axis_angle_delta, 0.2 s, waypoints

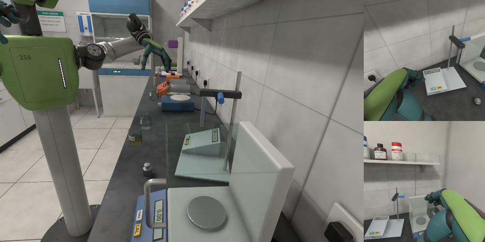R 506 -90 474, 13 73 -68, 87 24 42, 96, tips 15 -12 123, 21 106 124, 4 106 125, -13 107 122, -28 104 102. L 400 364 342, 34 -32 -89, -66 -75 2, 86, tips 15 4 125, 21 -97 125, 4 -97 125, -12 -98 122, -27 -94 107. Camera 1103 -111 469, -68 62 -40, 66 75 4

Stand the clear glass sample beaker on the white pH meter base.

right position: 0.0 0.0 0.0
left position: 0.9 -1.9 -2.1; rotation: -0.05 0.25 -0.97 8.8; gripper: 8.6; thumb: 0.0 0.0 0.0; index: 0.0 0.0 0.0; middle: 0.0 0.0 0.0; ring: 0.0 0.0 0.0; little: -0.1 -0.3 -0.2
